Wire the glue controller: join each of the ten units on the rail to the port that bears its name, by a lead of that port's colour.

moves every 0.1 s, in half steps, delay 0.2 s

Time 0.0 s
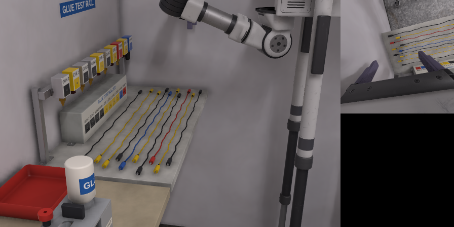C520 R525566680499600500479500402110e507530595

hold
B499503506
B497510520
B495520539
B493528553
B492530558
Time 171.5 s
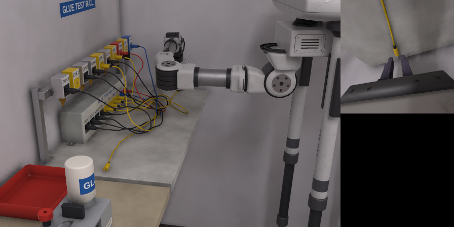C520 R512633696510593536405498531021e501591585

R500532500500502500500
R500540498
R500536500
R500524500
R500514500500500500479
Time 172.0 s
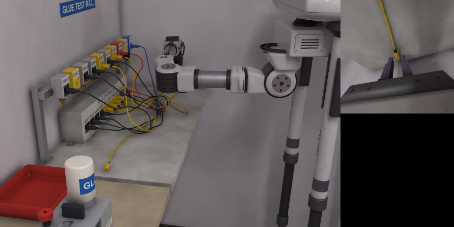C520 R512639695510593536405498532021e501595584

hold
hold
hold
hold
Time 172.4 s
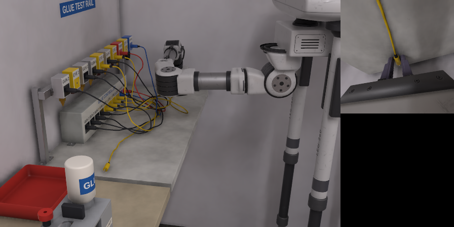C520 R512641695510593536405498532021e501596584

hold
R500498500
R502486500
R504472496500498500500
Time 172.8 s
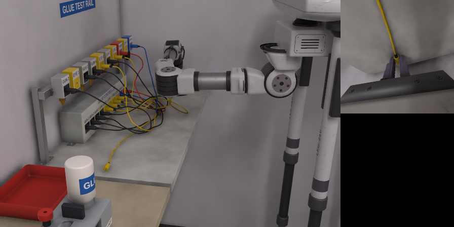C520 R512641695510593536405498532013e501596584

R509460478500486500500e495468480
R510454456500474500500
R506448426500466500500
R497446404498466498500
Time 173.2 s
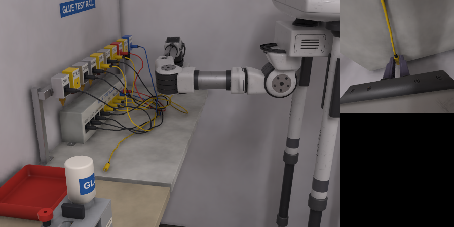C520 R513636693508593537404497526013e500591580

R488450387498468498500e502468394
R482452381498470498500
R478454379498472500500
R474458376498472500500e524486387
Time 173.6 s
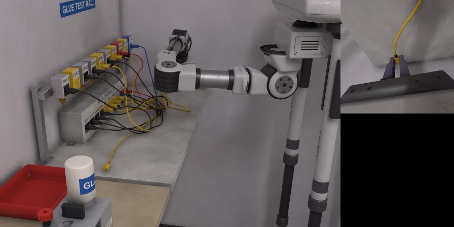C520 R512625674499593538400498504013e501585560

R470458378498474500500e532482384
R468458378498474500500e540482386
R466460378498474500500e548488386
R464462378500474498500e554498395
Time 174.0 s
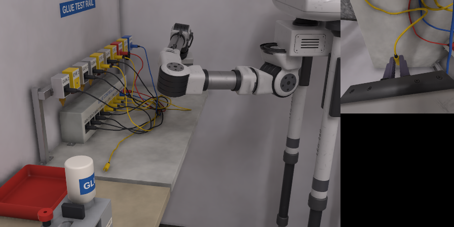C520 R506615646491593536402497482013e507582537

R460464378500474498500e559500399
R458462378500474500500e563500409
R456464378498474500500e567500413
R454466379498474500500e566502423
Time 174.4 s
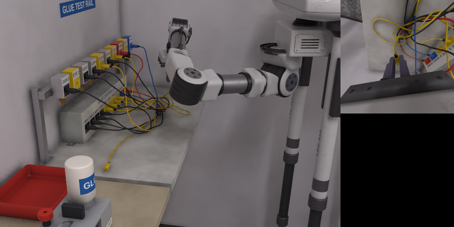C520 R500608625486593535406498466013e519581516

R450466381498474500500e566500431
R448466383500472500500e563502441
R444468383500470500500e559500451
R440468385500470500500e552496461
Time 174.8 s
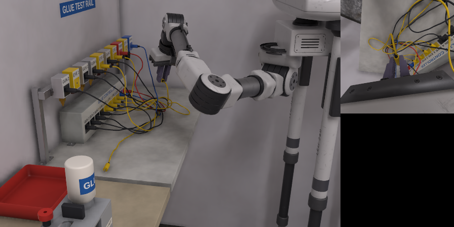C520 R491601601480593531413498450013e532582502

R438470387498470500500e546490468
R434470390498468500500e537486476
R426472392498464500500e527486483
R419474396500462500500e514484493
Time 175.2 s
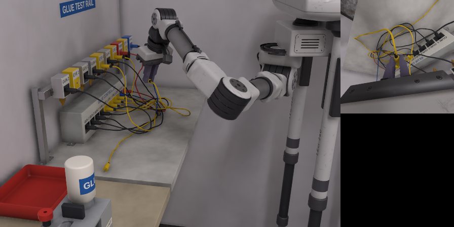C520 R478594575473593525428498431013e542581495

R411480403500458500500e502478502
R402482415500454500500e489472511
R399488437498452500500e475468523
R406494457498454500500e466468530
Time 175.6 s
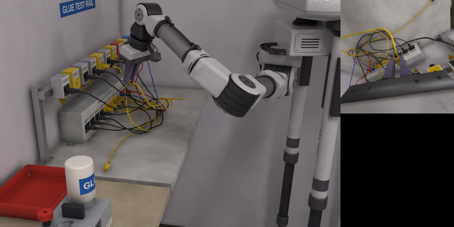C520 R463590557469593518447499415013e543577495

R423500480498460500500
R442504497500470502500
R464504506500482502500
R482502505
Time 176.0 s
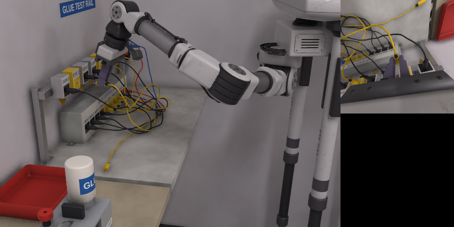C520 R445589548465593507476498403013e536572501

hold
R498500502
hold
hold
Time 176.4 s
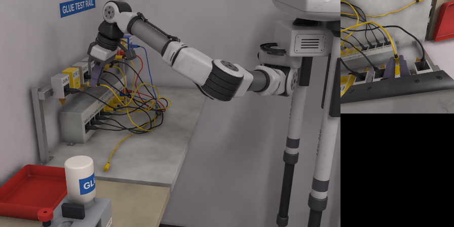C520 R443589549464593505479498402013e534572502

hold
hold
R490500503502500502500
R480500507
R474500509
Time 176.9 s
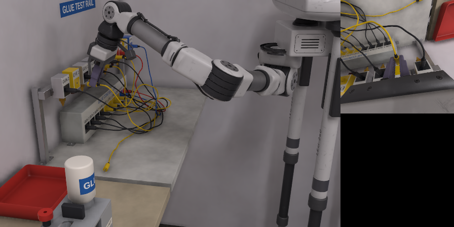C520 R442589549464593506479498402013e534572503

R476500507
R476500505500500502500
R474500507500500504500
R470500506502500506500
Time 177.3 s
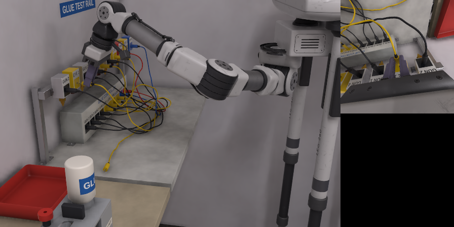C520 R437589551463593506479498402013e530572506

R470502508502500506500
R478502507
hold
R494502502500500502500e504494498
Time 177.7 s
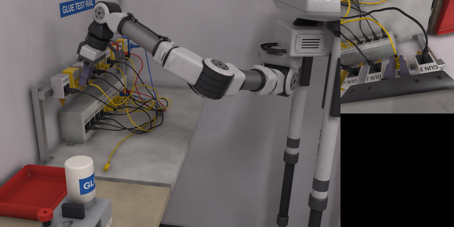C520 R434589551462592506479498402013e528572508

R502502500500500500500
R504502500500500498500
hold
hold
